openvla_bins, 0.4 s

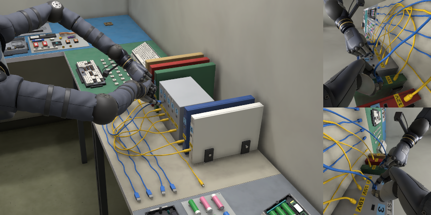R -22 -25 1740, 69 45 57, -29 -54 79, 2, tips 15 35 125, 17 59 126, 6 45 63, -10 43 56, -22 41 52. L -51 -88 1843, 67 51 55, -33 -46 83, 3, tips 15 -34 124, 16 -58 126, 7 -45 63, -10 -43 56, -22 -42 51. Base. Camera 983, 1 -86 -50

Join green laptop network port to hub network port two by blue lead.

129 128 128 130 130 129 0 128 128 128 127 128 128 128 128 128 128 128 128 128 128 128 128 128 128 128 128 128 0 128 128 128 128 128 128 128 128 128 128 128 128 128 128 128 128 128 128
